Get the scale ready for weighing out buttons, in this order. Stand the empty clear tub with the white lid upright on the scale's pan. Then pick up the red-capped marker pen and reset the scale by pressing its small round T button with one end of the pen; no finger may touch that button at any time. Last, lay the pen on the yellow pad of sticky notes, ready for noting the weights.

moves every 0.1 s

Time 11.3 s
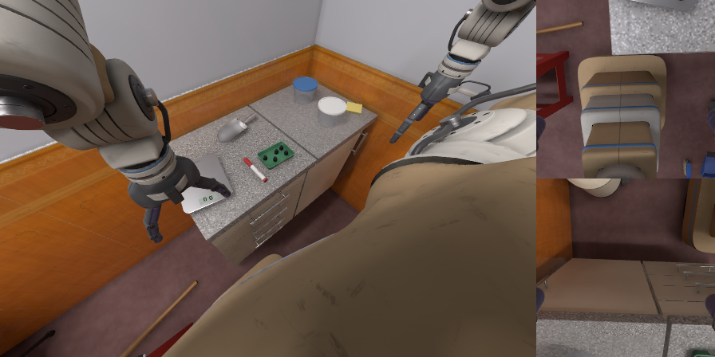C555 R600584353500600500423500436126t500426646i500574647e611498302 L463582287500600500577500564126t500575646i500426647e425501251

R500498498 L500499498
Rt500498499i500503499
Rt500490494i500510495
Rt500481488i500520489
R500499499t500476483i500524484
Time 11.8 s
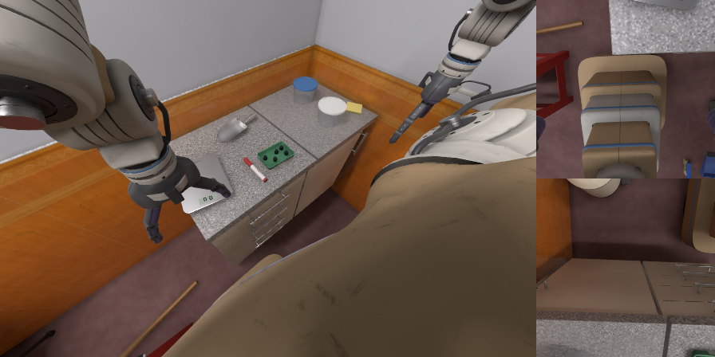C555 R600584353500600500423500436126t500415640i500583642e611498302 L464582287500600500577500564126t500575646i500426647e425501251

Rt500482485i500519486
Rt500491491
Rt500498497
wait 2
R500499499501499500500
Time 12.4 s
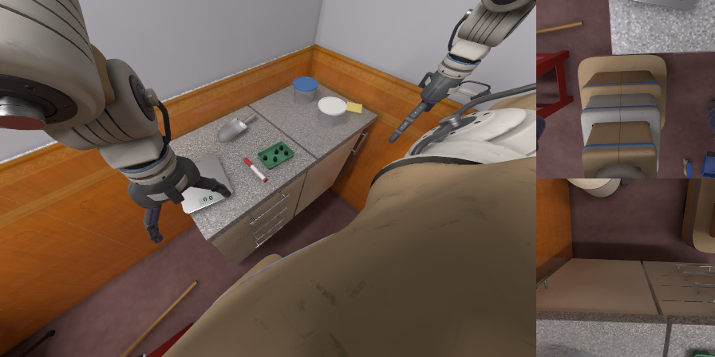C555 R600584353500600500423500436126t500399626i500601629e611498302 L464582287500600500577500564126t500575646i500426647e425501251

R500502503502497500500
R501507510503492501500e505513507
R502513519505487501500e508522511
R501520526507482501500e509529514
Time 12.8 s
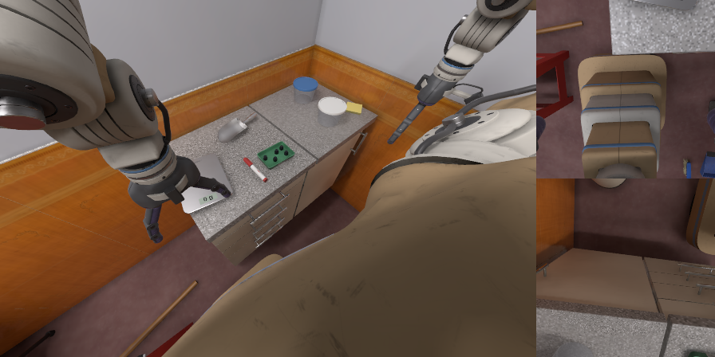C555 R601588359499600504431502428126t500399626i500601629e613503305 L464582287500600500577500564126t500575646i500426647e425501251

R499524532509476499500e508536518
R496528538510472497500e504539522
R492529542511469495500e499541526
R486529546511465491500e493542530
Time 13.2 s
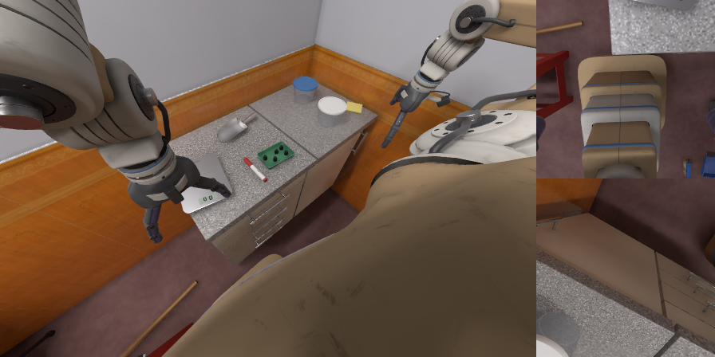C555 R599600375497599516465514407126t500399626i500601629e615519313 L463582287500600500577500564126t500575646i500426647e425501250

R480527549511462487500e485541535
R476521548510463485500e479535536
R471513548509462482500
R469505547509463479500
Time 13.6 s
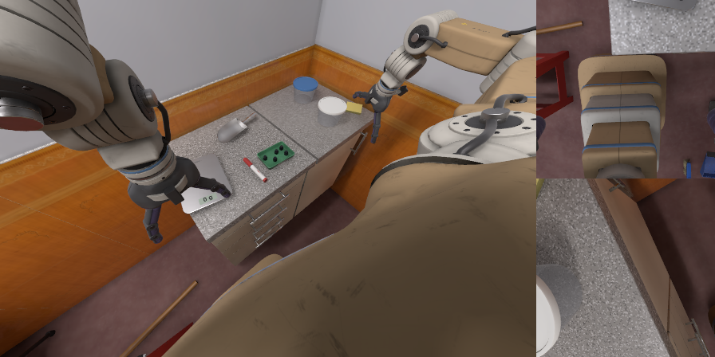C555 R589610398504595529526527407126t500399626i500601629e606535329 L463582287500600500577500564126t500575646i500426647e425501250

R469496543508465478500e466515531
R469488540507467477500e465507528
R472482534506473478500e467502523
R477481527505479481500e471501518
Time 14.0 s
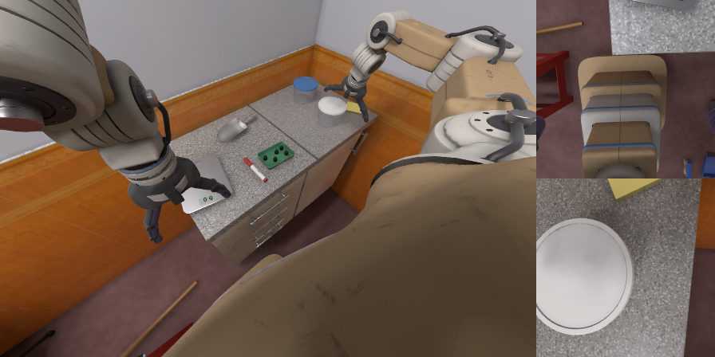C555 R577607416516589542573518434126t500399626i500601629e592539340 L464582287500600500577500564126t500575646i500426647e425501250

R481482521504483484500e476498514
R488485513503489488500
R494490506502494494500
hold
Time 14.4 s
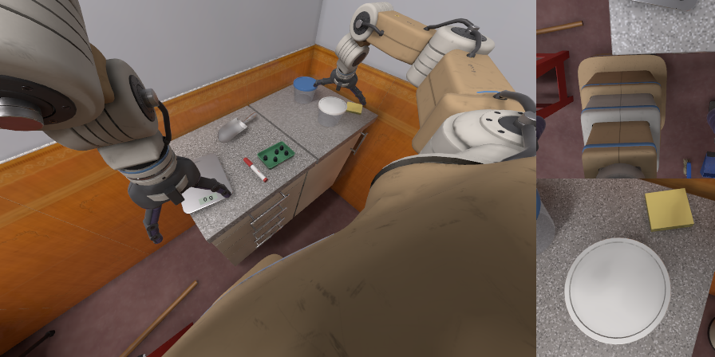C555 R572601423523584549586506449126t500399626i500601629e585538344 L464582287500600500577500564126t500575646i500426647e426501250

hold
hold
R499498498
hold
R499497497
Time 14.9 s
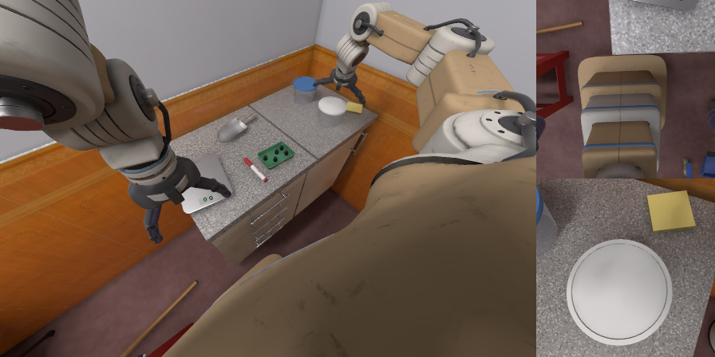C555 R571601423523584550586506449126t500399626i500601629e585538344 L464582287500600500577500564126t500575646i500426647e425501250

R499496496
hold
hold
hold
R500500499501497499500t500509508i500489506
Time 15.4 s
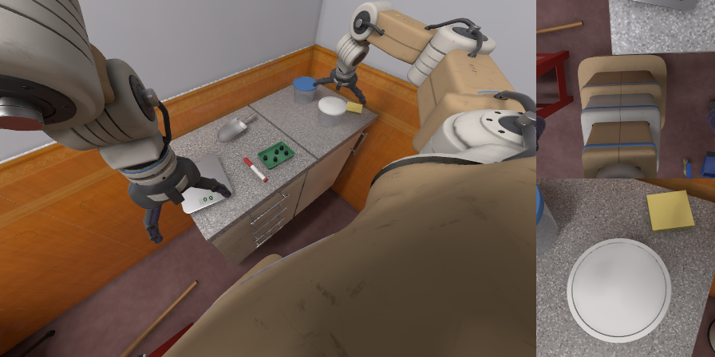C555 R571601423523584550586506449126t500399626i500601629e585537344 L464582287500600500577500564126t500575646i500426647e425501250

R500502500501494498500t500512510i500487508
R501504501500488498500t500512509i500487508
R502506503500483497500t500502501i500498501
R502508503501481497500t500505503i500492504
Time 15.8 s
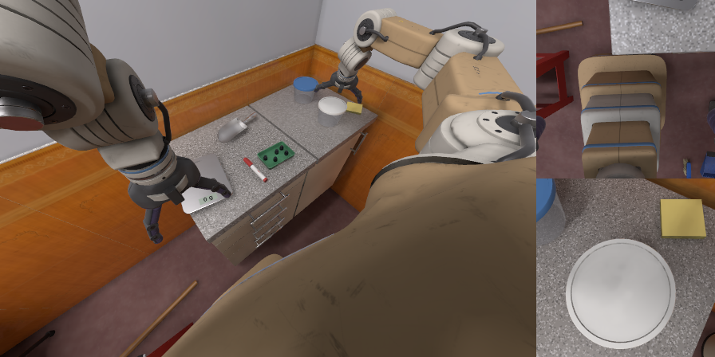C555 R572603424517583553594503465126t500411636i500588637e589538342 L464582287500600500577500564126t500575646i500426647e425501250

R502509503501481497500t500509507i500491507
R501509503501486498500
R501511503501490499500t500499500i500499501
R501516505t500506503i500489505
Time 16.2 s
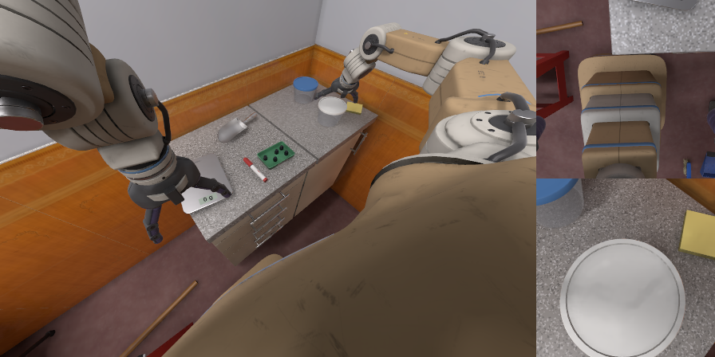C555 R572609426508582557599500486126t500418642i500581643e592540340 L464582287500600500577500564126t500575646i500426647e425501250

R501520505501499500500t500509505i500492504
R501516503t500511504i500489503
R500510502t500509502i500493501
Rt500506500i500495500
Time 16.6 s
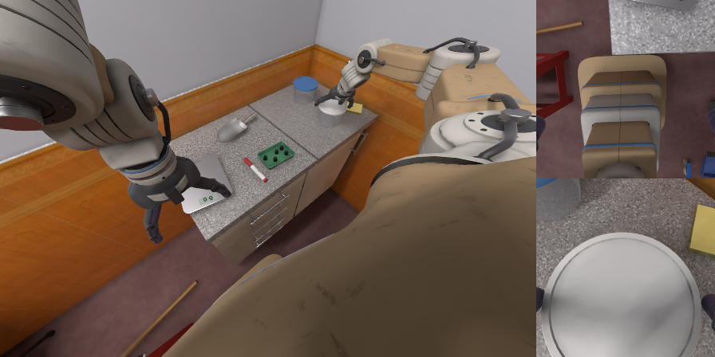C555 R572617429508582557599500487124t500429646i500569647e590543341 L464582287500600500577500564126t500575646i500426647e425501250

R500499498t500504500i500495500
Rt500495499i500495501
R500498498t500500502i500487504
Rt500508504i500480504
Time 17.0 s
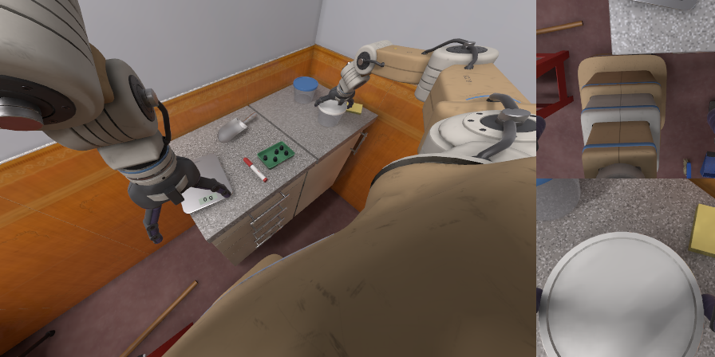C555 R572617429508582557599500487122t500427645i500565647e590543341 L464582287500600500577500564126t500575646i500426647e425501250

Rt500513504i500482503
Rt500517505i500480501
hold
Ri500479502
Rt500514504
R500495498 L497499497
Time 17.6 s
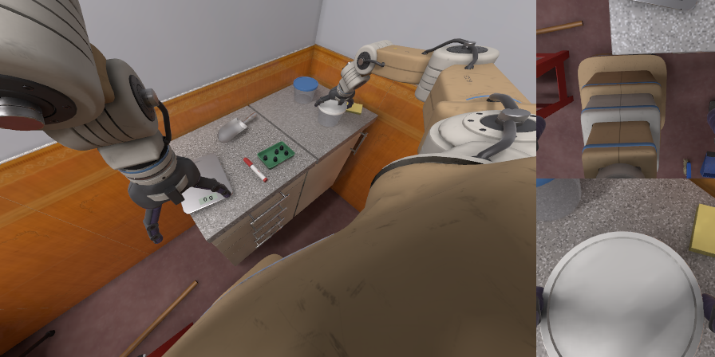C555 R572617429507582557599500487119t500429647i500565647e590543341 L464582287500600500577500564126t500575646i500426647e425501250

R500489498 L491499494e495494495
R498480498500499500500 L481499489e488486487
R494470495 L470498483e477487482
R487469490500497500500 L460498478e467493479
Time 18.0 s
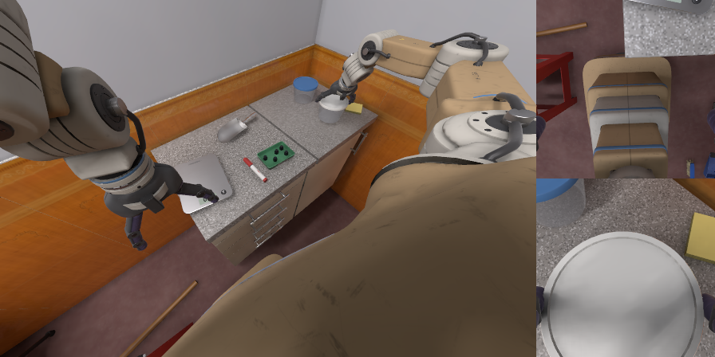C555 R571609428507582557599500488119t500429647i500565647e591540340 L455582283500600500577500564126t500575646i500426647e418497245

R477477484500494500500 L453499475e462497475
R467487478500492500500 L450499474
R457494472500489500500 L449499474
R451498467500487500500 L451499474
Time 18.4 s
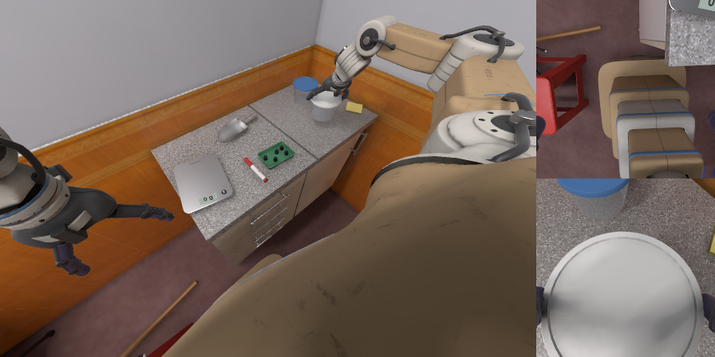C555 R557603420500581558600500500119t500429647i500565647e594538339 L434582273500600500577499564126t500575646i500426647e401496231

R449499466500487500500 L456499476e477496468
R448499466499487500500 L466499481e488492474
R447499465499486500500 L478498488
R448499466499487501500 L488498494
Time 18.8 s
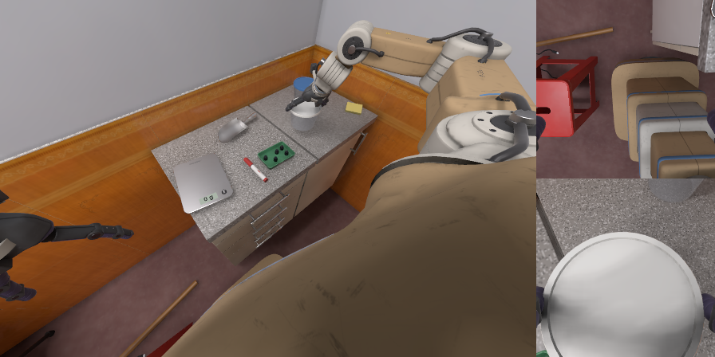C555 R535603405489581557598499520119t500429647i500565647e590539342 L419582265501600500577499564126t500575646i500426647e393494220

R448499466499487501500 L495499497
R447499466500486500500e475501513
R447499466500486500500
R448498466500487500500
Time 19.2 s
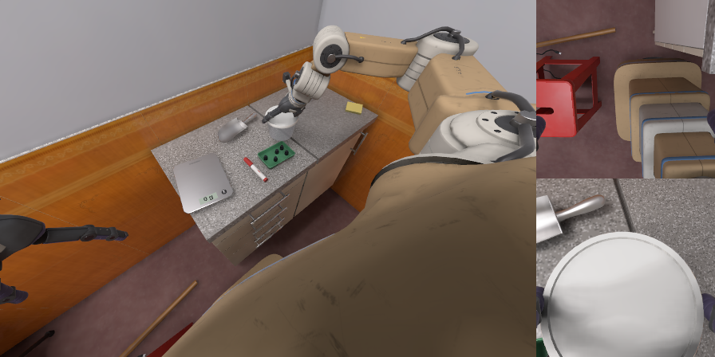C555 R511603391477581554592500540119t500429647i500565647e580540346 L418582265500600500577500564126t500575646i500426647e393494219

R447498465499487500500
R448498465499486500500i500477503e461497509
R449498467500487500500e461494508 L500499498
R448498466500487501500e458490505
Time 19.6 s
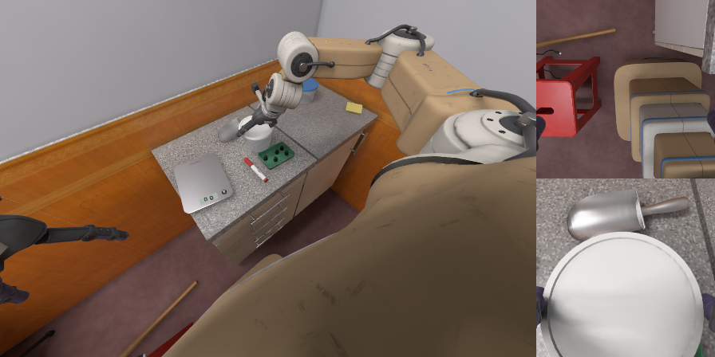C555 R488604377467581548582500557119t500429647i500565647e563540351 L418582265500600500577500564126t500575646i500426647e393494219

R448499465500486501500e458493502
R448498466500486500500
R448498466500487500500
R448498466500487501500
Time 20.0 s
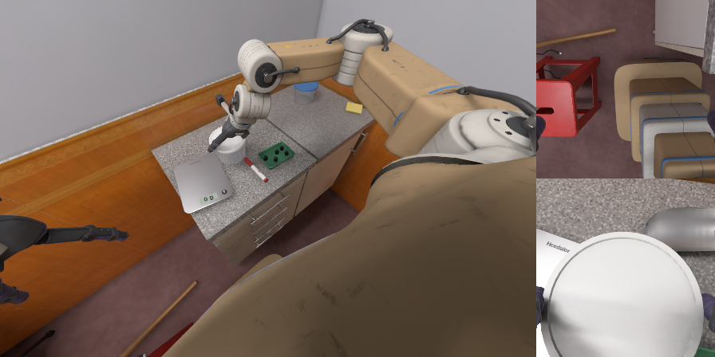C555 R465604362458581540569500572119t500429647i500565647e544538351 L418582265500600500577500564126t500575646i500426647e393494219

R449498466500487501500
R454499469500488500500
R462500475500490500500
R472504481500492501500
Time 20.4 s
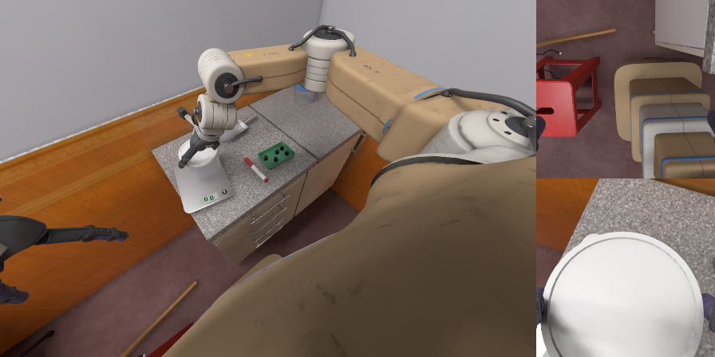C555 R444604349452582532555499584119t500429647i500565647e527539346 L418582265500600500577500564126t500575646i500426647e393494219

R482509487500495501500
R492513493500497501500
R498514498
R501511500
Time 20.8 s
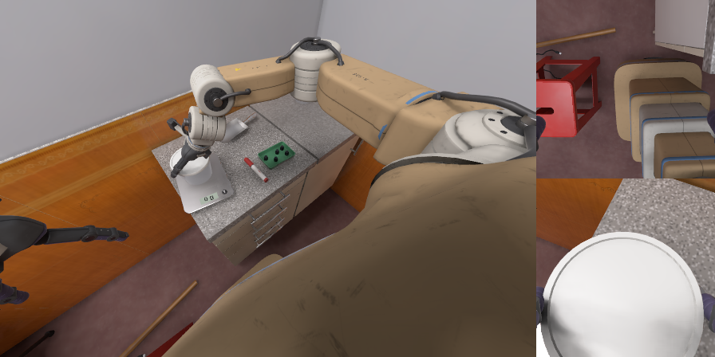C555 R439610346450581530550500586119t500429647i500565647e523542344 L418582265500600500577500564126t500575646i500426647e393494219

R502508499
R501503499
hold
hold
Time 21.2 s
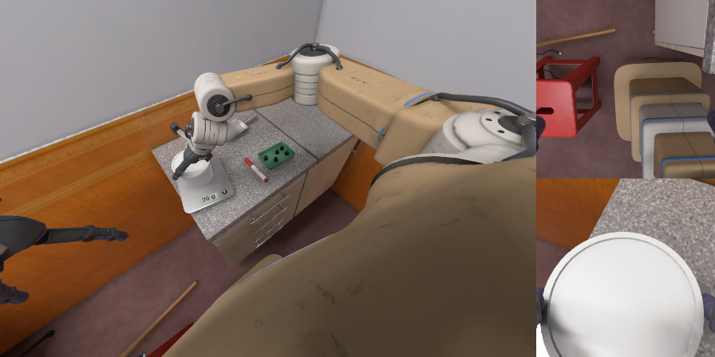C555 R439612346449581529550500586119t500429647i500565647e524544344 L418582265500600500577500564126t500575646i500426647e393494219

hold
hold
R502500500t500513504i500476503 L502498499
R503500501
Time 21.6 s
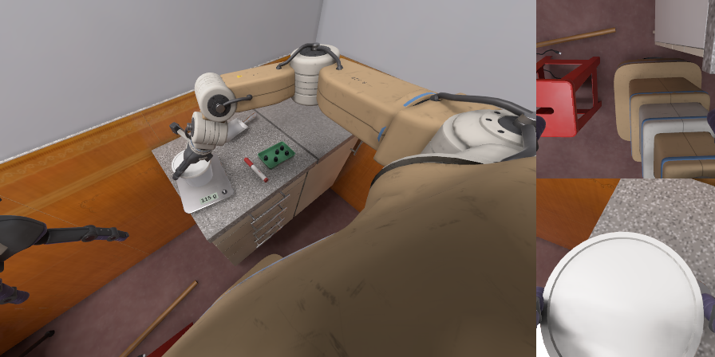C555 R439613346449581529550500586119t500429647i500565647e524544345 L418582265500600500577500564126t500575646i500426647e393494219

hold
hold
hold
R501500499t500508502i500487502
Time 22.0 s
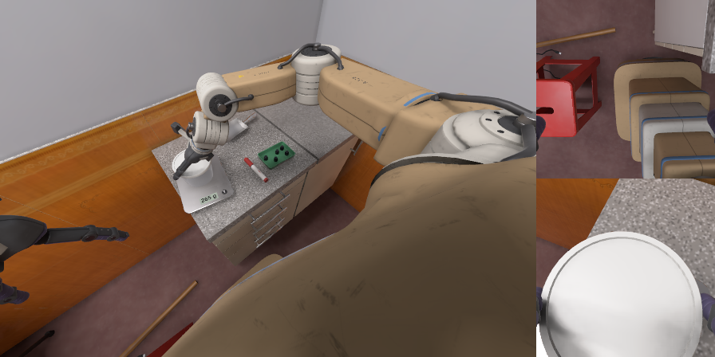C555 R439613346449581529550501586120t500428647i500564647e525544345 L418582265500600500577500564126t500575646i500426647e393494219

R501501499t500501500i500498500
Rt500498500i500502500
Rt500496499i500504500
Rt500493497i500511499
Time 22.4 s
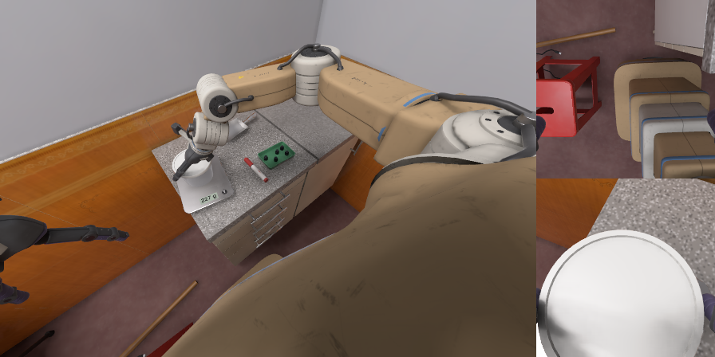C555 R439613346449581529550500586126t500424646i500567647e525545345 L418582265500600500577500564126t500575646i500426647e393494219

R501498499t500494496
R503493498t500499499
R506486497t500509503i500491501
R513479496t500519503i500487501
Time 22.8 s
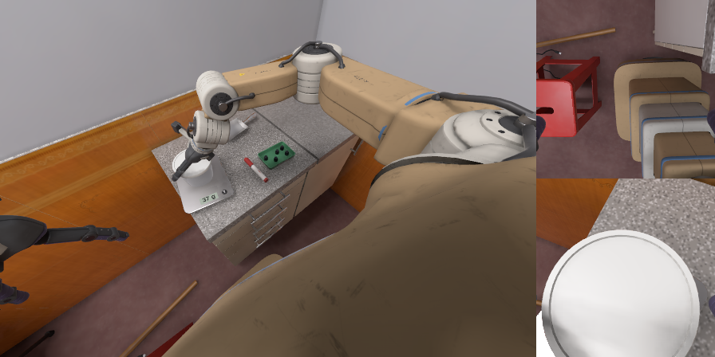C555 R441611345449581529550500586126t500423644i500574646e525543345 L418582264500600500577500564126t500575646i500426647e393494219

R522474496i500488501
R533480500t500510500i500489500
R541489504t500505500i500489500
R547497507500501500500t500504500i500489500 L501498499
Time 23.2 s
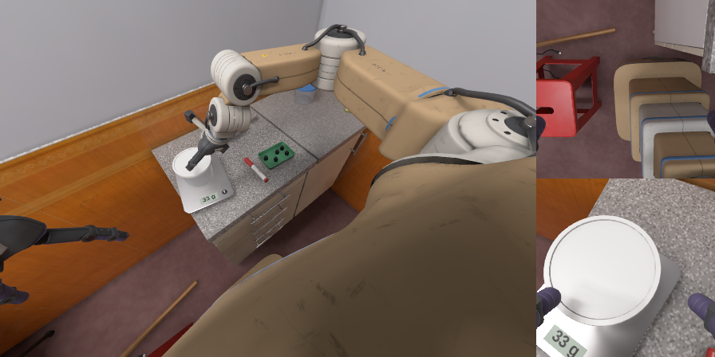C555 R454603346449581530550500586101t500440646i500557647e536539349 L418582264500600500577500564126t500575646i500426647e393494219

R548504509501503500500t500504500i500489500
R543510508502506501500t500506500i500489500
R535515505503508502500t500508500i500489500
R528518504504510502500t500509500i500489500
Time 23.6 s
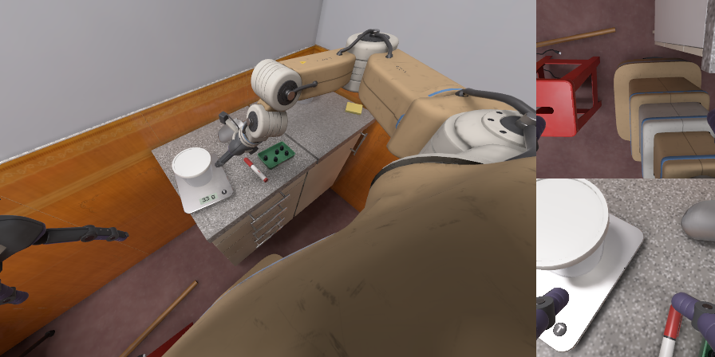C555 R472607349450579536557499582080t500447646i500544647e552542351 L418582264500600500577500564126t500575646i500426647e393494219

R526520503505510502500t500509500i500488500
R525521503505511502500t500508500i500495500
R524521503505511502500t500508500i500495500e504515498
R524520503505510502500t500508500i500496500e503514496
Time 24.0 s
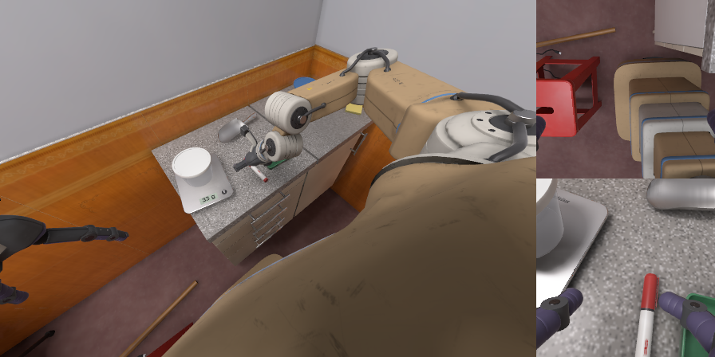C555 R483617352454574549570496572060t500458646i500535647e556549350 L418582264500600500577500564126t500575646i500426647e393494219

R521517503505509502500t500501500i500498500e501514496
R514511501504507501500t500504499i500491498e496511498
R508506500503504500500t500505500i500499500e495507498
R504502499
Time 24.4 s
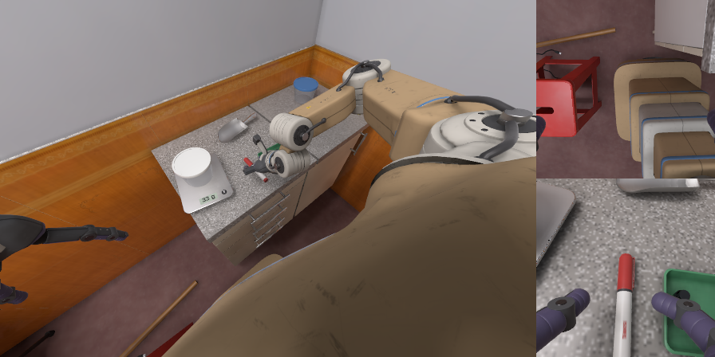C555 R490622353458570558577493564048t500464646i500528646e556553349 L418582265500600500577500564126t500575646i500426647e393494219

Rt500501500i500502500
Rt500502500i500501500
Rt500502500
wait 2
R499501498t500511500i500490500
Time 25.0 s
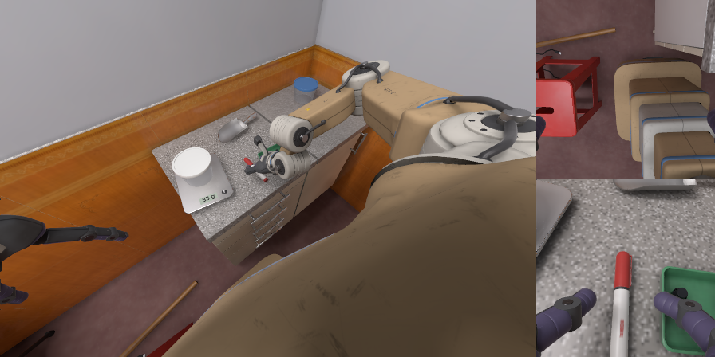C555 R490623353458570558577493564046t500468646i500531647e556554349 L418582264500600500577500564126t500575646i500426647e393494219

R499505499t500506499i500491498
R499510500499501500500t500503500i500496500
R498514500t500502500i500498500e509499500
R497515500t500511497i500486496e505497500
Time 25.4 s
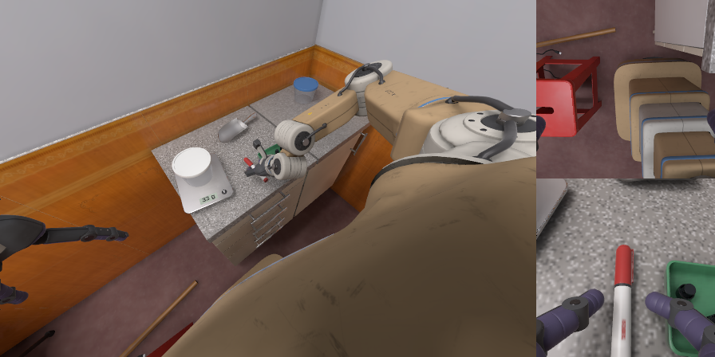C555 R490628354460571558578493563032t500475646i500524646e559554349 L418582264500600500577500564126t500575646i500426647e393494219

R498513500t500504500i500497500e499495501
R498509500t500505499i500492498
R498505500t500510497i500485495
Rt500507501i500499502
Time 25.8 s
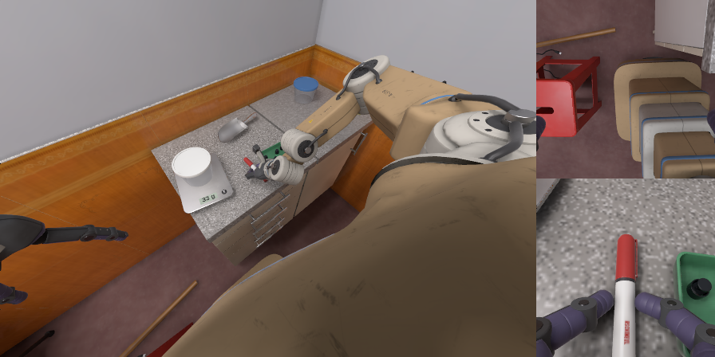C555 R489633355459571558578493563012t500484644i500513644e558552349 L418582264500600500577500564126t500575646i500426647e393494219

R500500499t500497502i500505503
Rt500504498i500491497
Rt500513493i500475487
Rt500520490i500471484
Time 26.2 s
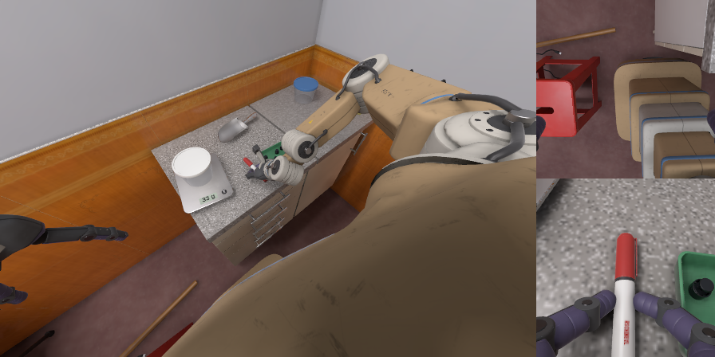C555 R489634355459571558577493563011t500485645i500512645e557552350 L418582265500600500577500564126t500575646i500426647e393494219

hold
Rt500521490i500472485
hold
hold
hold
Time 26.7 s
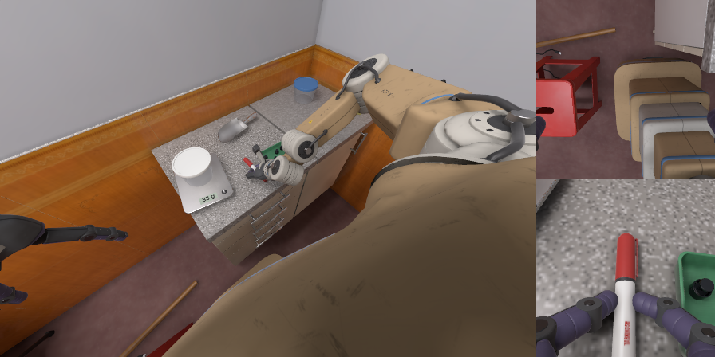C555 R489633355459571558577493563010t500486644i500512645e557552350 L418582264500600500577500564126t500575646i500426647e393494219

R500492498
R500483498
R500475498499501501500
R498470497496504504500
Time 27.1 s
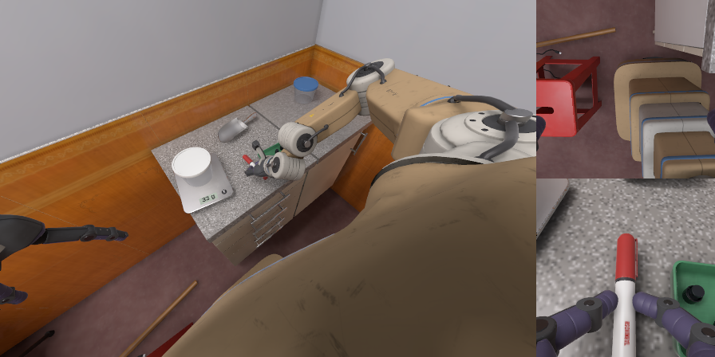C555 R488627354458571557577495563009t500486644i500512645e560554349 L418582264500600500577500564126t500575646i500426647e393494219

R495474495491511512500
R492482491485518519500
R488488486477523525500
R486490483472527529500
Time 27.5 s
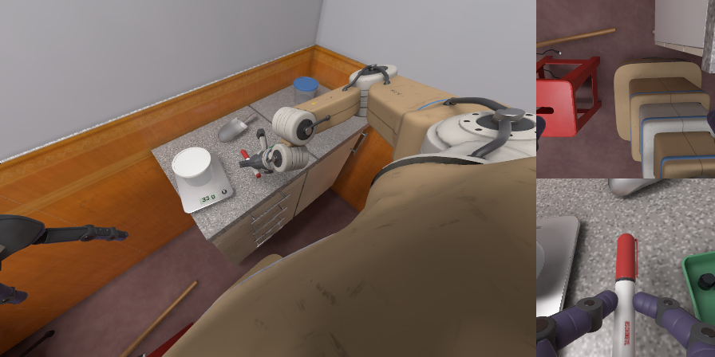C555 R485619350452571551587529540009t500486644i500512645e561555349 L418582264500600500577500564126t500575646i500426647e393494219

R485489482468529530500
R484489482466529529500
R483488481465529527500
R484488481464528524500
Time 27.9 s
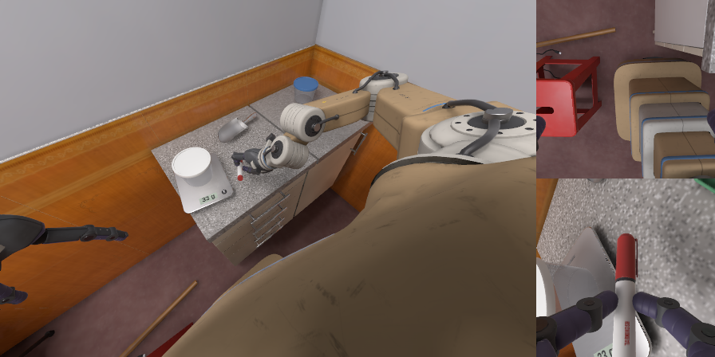C555 R478615343442571539568569476009t500486644i500512645e565558347 L418582264500600500577500564126t500575646i500426647e393494219

R484489481461528522500e502498499
R485490482460529520500
R485490483460528517500
R484490482459528515500
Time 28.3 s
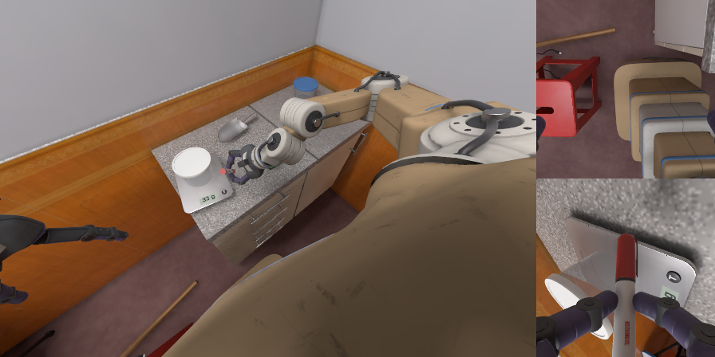C555 R470612335433571523524550417009t500486644i500512645e565558347 L418582265500600500577500564126t500575646i500426647e393494219

R486490484462526511500
R487492485465523508500
R491499489475516505500
R495506494486509503500
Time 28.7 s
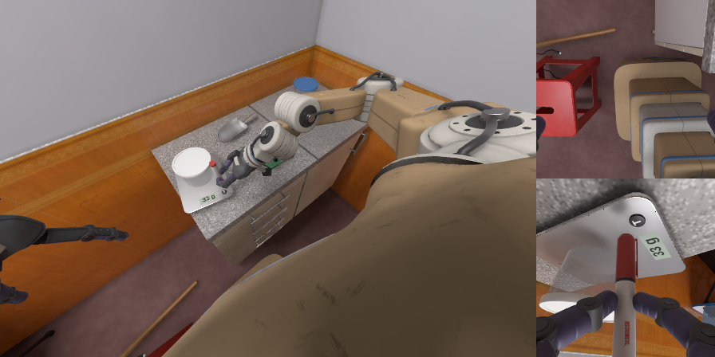C555 R465610329430571511489505401009t500486644i500512645e563559347 L418582265500600500577500564126t500575646i500426647e393494219

R498508497494504502500
R500507499
R501504499500500500500
hold
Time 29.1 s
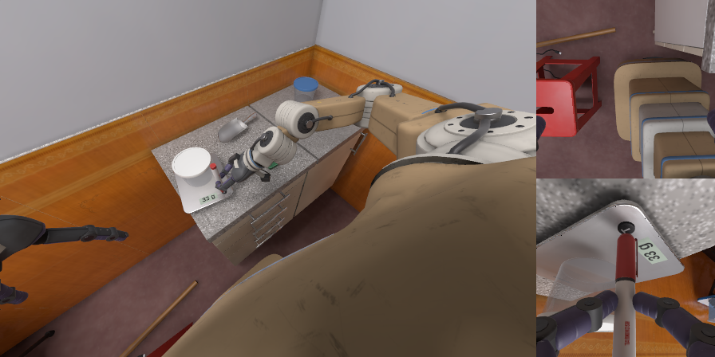C555 R464613328430570510485499401009t500486644i500512645e564562346 L418582264500600500577500564126t500575646i500426647e393494219

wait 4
R500498498
hold
hold
hold
R500500499
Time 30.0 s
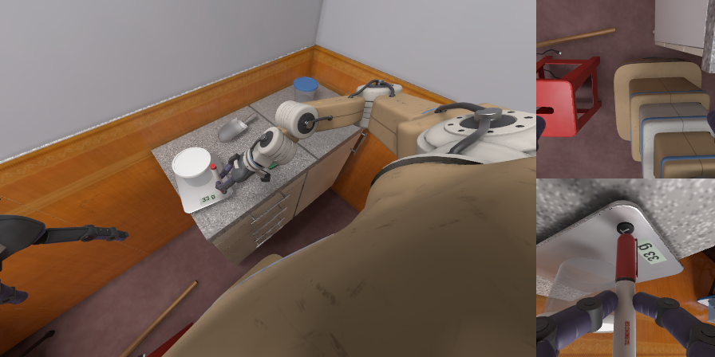C555 R464613328430570510485499401009t500486644i500512645e564562346 L418582265500600500577500564126t500575646i500426647e393494219

R500501499
R500502499
R500503499
R500504499
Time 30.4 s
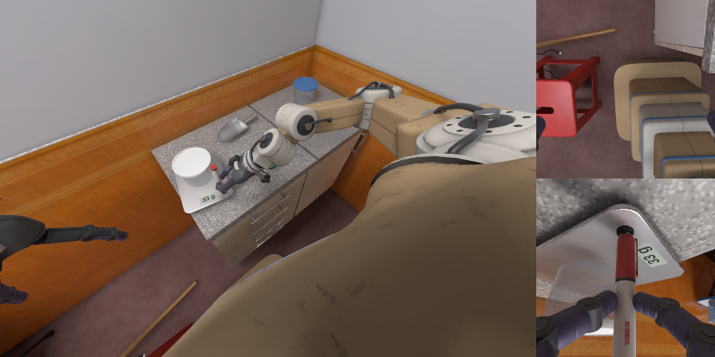C555 R464615328430570510485499401009t500486644i500512645e564563345 L418582264500600500577500564126t500575646i500426647e393494219

R500504499
R500503499
R501503499
R500498499
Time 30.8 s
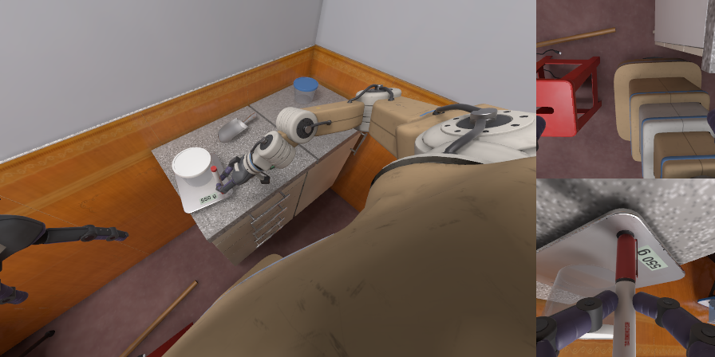C555 R464616328429570510485499401009t500486644i500512645e565564345 L418582265500600500577500564126t500575646i500426647e393494219

R500498499
hold
hold
hold
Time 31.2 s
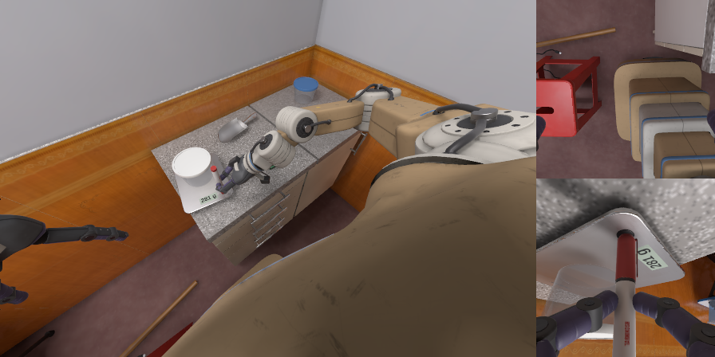C555 R464616328430570510485499401009t500486644i500512645e565564345 L418582265500600500577500564126t500575646i500426647e393494219

hold
hold
Re501510495
Re502519491
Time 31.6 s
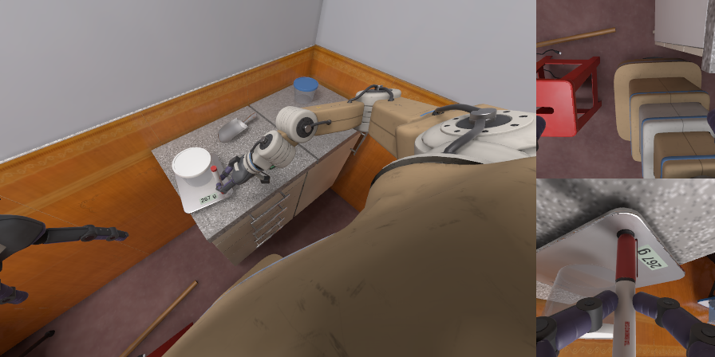C555 R464616328430570510485499401009t500486644i500512645e565566344 L418582265500600500577500564126t500575646i500426647e393494219

R501499498e501523489
Re499523488
R500499499e498523486
Re496524485
